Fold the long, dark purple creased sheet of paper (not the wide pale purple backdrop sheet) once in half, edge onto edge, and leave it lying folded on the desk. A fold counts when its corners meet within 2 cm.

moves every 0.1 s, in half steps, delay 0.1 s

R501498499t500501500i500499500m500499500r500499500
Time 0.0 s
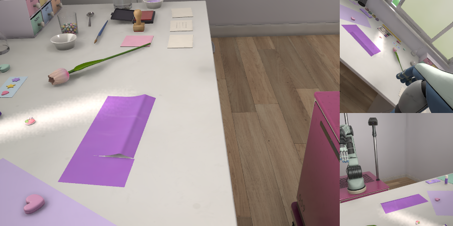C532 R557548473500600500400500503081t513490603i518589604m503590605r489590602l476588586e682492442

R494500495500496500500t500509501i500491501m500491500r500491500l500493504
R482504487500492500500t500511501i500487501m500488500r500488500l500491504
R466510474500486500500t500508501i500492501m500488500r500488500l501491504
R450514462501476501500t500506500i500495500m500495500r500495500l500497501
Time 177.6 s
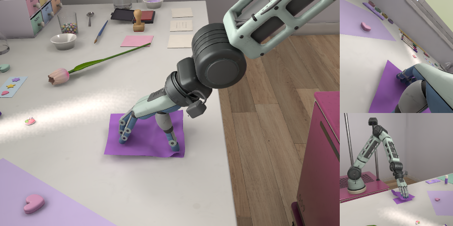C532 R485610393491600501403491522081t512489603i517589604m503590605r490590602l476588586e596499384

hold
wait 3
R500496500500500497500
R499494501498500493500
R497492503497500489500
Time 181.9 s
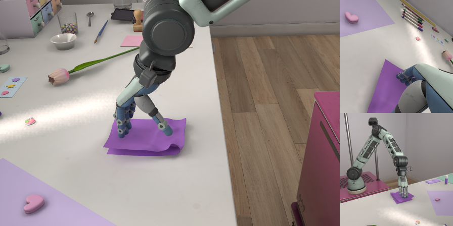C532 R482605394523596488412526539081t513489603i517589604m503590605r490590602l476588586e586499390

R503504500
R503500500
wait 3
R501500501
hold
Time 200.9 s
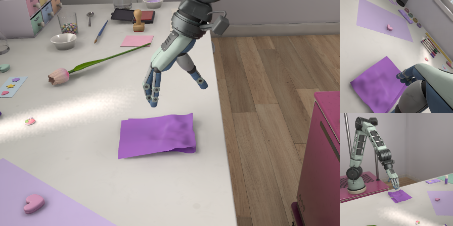C532 R496593408521598503405522479081t513489603i517589604m503590606r490590602l476588586e596483420

R454530509
R468534508
R482536505
R493532502
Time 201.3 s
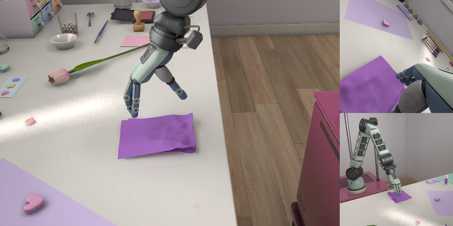C532 R488601410522598503405522479081t513489603i517589604m503590606r490590602l476588586e586487417

R499528501500500500500
R501520501
R500512500
R501504499
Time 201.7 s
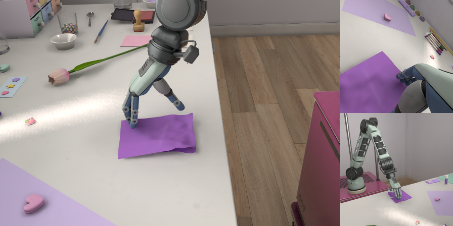C532 R487606410522598503405522479081t513489603i517589604m503590606r490590602l476588586e583488416

hold
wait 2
R503500500
R503504500
R503504500
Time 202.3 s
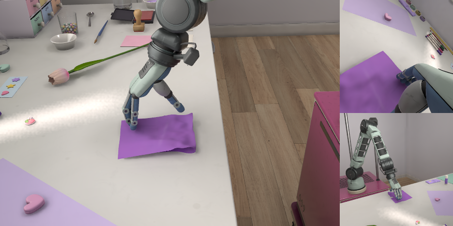C532 R488607410522598503405522479081t513489603i517589604m503590606r490590602l476588586e582488416

R501502501
R500502500
hold
R503500500
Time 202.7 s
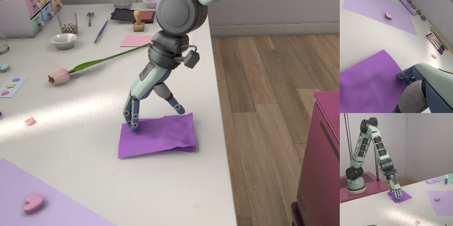C532 R487608410522598503405522479081t513489603i517589604m503590606r490590602l476588586e582489416

R503502500
hold
R503498500
hold
Rm501500500
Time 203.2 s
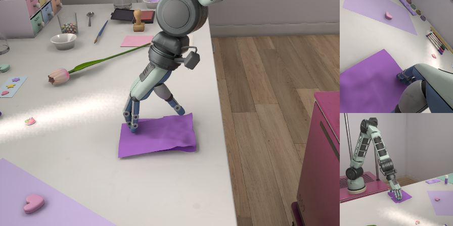C532 R488608410522598503405522479081t513489603i517589604m504590605r490590602l476588586e582489416

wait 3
R500498500500500497500
R499500501m500500499
R501500501501502499500
hold
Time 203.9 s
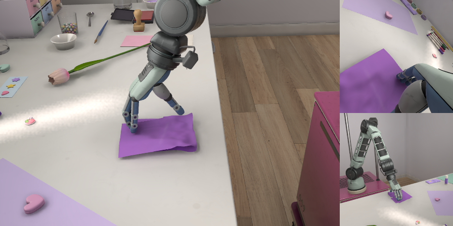C532 R487608410523597503405523480081t513489603i517589604m504589605r490590602l476588586e581489415

R506500497500500500500m499501500
R508500494
R517500488
R523500483m500500501
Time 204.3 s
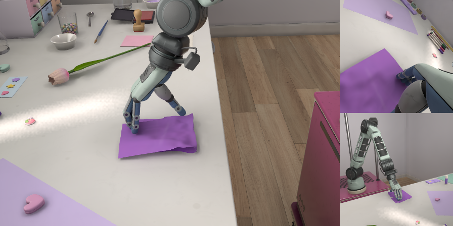C532 R489608408522597503405523480081t513489603i517589604m503591604r490590602l476588586e583489415

R530500476501498499500
R536500473m501499501
R540500469499498499500m501498501
R538500470499498499500m501497501
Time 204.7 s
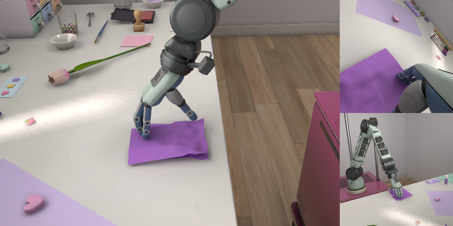C532 R496608403522597503405523479081t513489603i517589604m503591605r490590602l476588586e588487414

R537500469
R538500470501498499500m501497501
R538500470
R538500470499498499500
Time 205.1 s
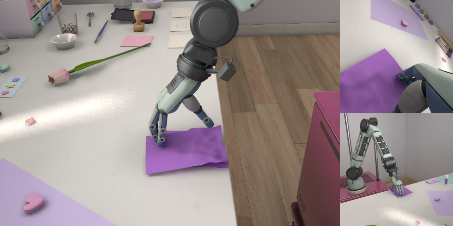C532 R503608396522597504405523478081t513490603i517589604m503589605r490590602l476588586e594486413

R538500470m501499501
R538500470501498499500
R536500470501498499500m501500501
R532502475
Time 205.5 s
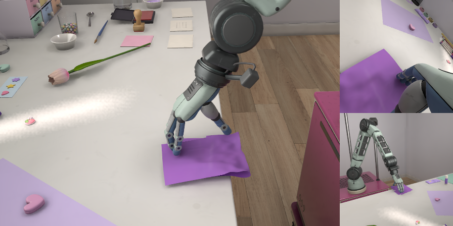C532 R510608390522597504405522477081t513489603i517589604m503589606r490590602l476588586e599485411

R529502480499498499500m501500500
R525502482
R518502487
R512500492
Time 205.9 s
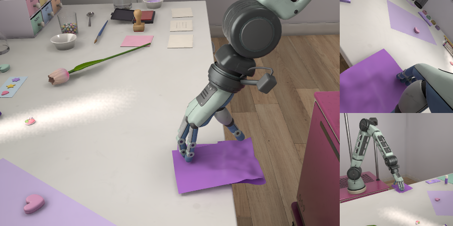C532 R515608386522598504405522476081t513489603i517589604m504590605r490590602l476588586e602484411

R508500497
hold
Rm500499500
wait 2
R504504498499500504500
R506506500498500509500
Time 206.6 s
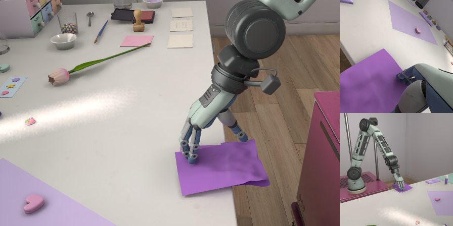C532 R515608385522598503405522476081t513489603i517589604m504589605r490590602l476588586e603484411

R507506501496498513500
R507508501495498517500
R507508501495500517500m500500501
R507508501495500517500
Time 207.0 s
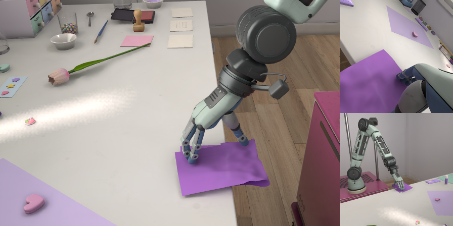C532 R516609385510599501404510475081t513489603i517589604m504589605r490590602l476588586e603483415

R506510500495500520500
R504510501495500520500
R504510501495500517500
R504510501495500517500
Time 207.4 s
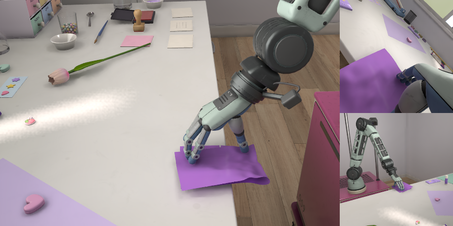C532 R516611386495600497403494475081t513489603i517589604m504589606r490590602l476588586e601482420

R504510501495500517500e482502508
R504508501494500516500
R503508500495500514500
R501506499496500513500
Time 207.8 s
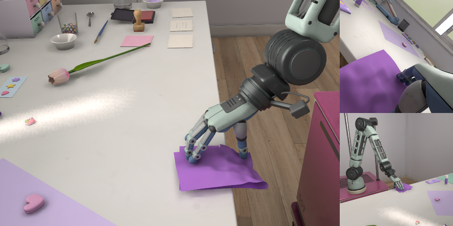C532 R516613386482598493405481476081t513489603i517589604m504590606r490590602l476588586e597482420

R503506500496500510500
R503504500498500509500m500499500
hold
hold
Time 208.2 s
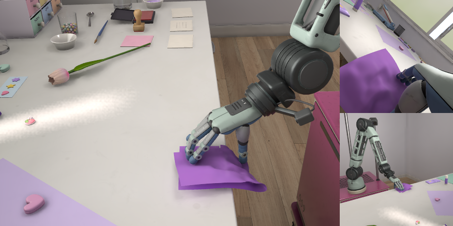C532 R516614385475596492407473476081t513489603i517589604m503590606r490590602l476588586e596483419

Rm500499500
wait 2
R499500501499500504500
R499502501498500509500m500499500
R499502501498500509500
